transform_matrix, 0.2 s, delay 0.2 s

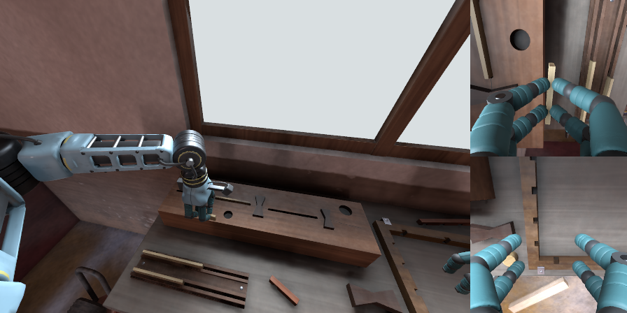R 359 -451 159, 0 1 -100, 1 -100 -1, 60, tips 19 -38 131, 19 38 131, -19 38 131, -19 -38 131. L 408 170 148, 0 -1 -100, -100 -1 0, 1, tips 19 11 130, 19 -6 130, -19 -8 129, -19 9 130. Base. Head 12 39. Camera 136 17 592, 76 16 -63, 21 -98 0
right matrix: 1.000 0.009 0.001 0.359 0.009 -1.000 0.006 -0.451 0.001 -0.006 -1.000 0.159; gripper: 0.060; thumb: 0.019 -0.038 0.131; index: 0.019 0.038 0.131; middle: -0.019 0.038 0.131; ring: -0.019 -0.038 0.131
left matrix: 0.006 -1.000 -0.001 0.408 -1.000 -0.006 -0.009 0.170 0.009 0.002 -1.000 0.148; gripper: 0.001; thumb: 0.019 0.011 0.130; index: 0.019 -0.006 0.130; middle: -0.019 -0.008 0.129; ring: -0.019 0.009 0.130
base: 0.000 0.000 0.000
head: 0.208 0.677

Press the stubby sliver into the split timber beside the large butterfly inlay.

right matrix: 1.000 0.009 0.001 0.359 0.009 -1.000 0.005 -0.450 0.001 -0.005 -1.000 0.159; middle: -0.019 0.039 0.130
left matrix: 0.007 -1.000 0.001 0.477 -1.000 -0.007 -0.001 0.248 0.001 -0.001 -1.000 0.142; gripper: 0.000; thumb: 0.019 0.004 0.127; index: 0.019 0.008 0.123; middle: -0.019 0.003 0.123; ring: -0.019 -0.004 0.124
